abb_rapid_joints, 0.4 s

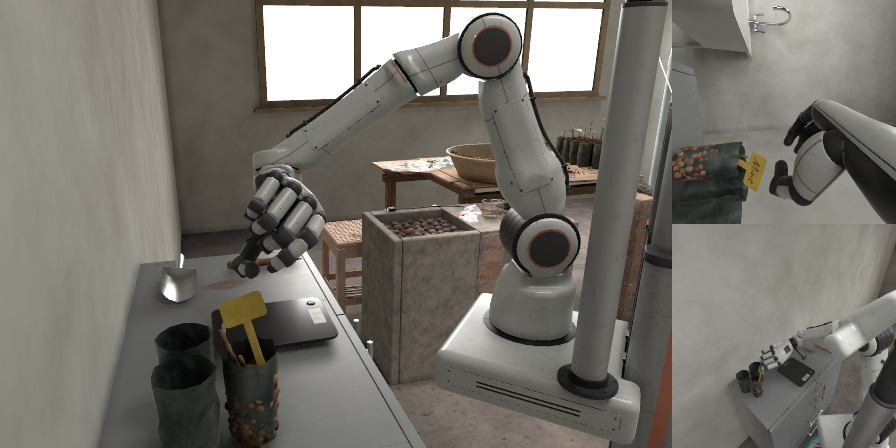R joints -28 14 112 -63 -112 38, 343 467 1015, -4 89 -46, -89 18 41, 17, tips 24 39 154, 24 94 157, 9 62 105, -14 57 93, -30 55 84. Torso joints 384. Camera -86 990 1297, 48 -82 -30, -87 -50 -1
MoveAbsJ [-28.0,13.6,112.3,-63.2,-111.6,37.5], vmax, fine, tool0;
g_MoveTo 17.3;
Set_thumb [23.7,39.4,154.4];
Set_index [24.3,93.9,156.6];
Set_middle [8.9,62.0,105.2];
Set_ring [-13.7,57.0,93.4];
Set_little [-30.3,55.3,84.5];
Set_torso [384.1];

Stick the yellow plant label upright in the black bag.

MoveAbsJ [-27.8,7.7,118.2,-65.6,-98.0,45.1], vmax, fine, tool0;
g_MoveTo 17.6;
Set_thumb [23.8,39.4,154.4];
Set_index [24.2,94.0,156.6];
Set_middle [8.8,62.4,105.3];
Set_ring [-13.8,57.3,93.4];
Set_little [-30.4,55.6,84.4];
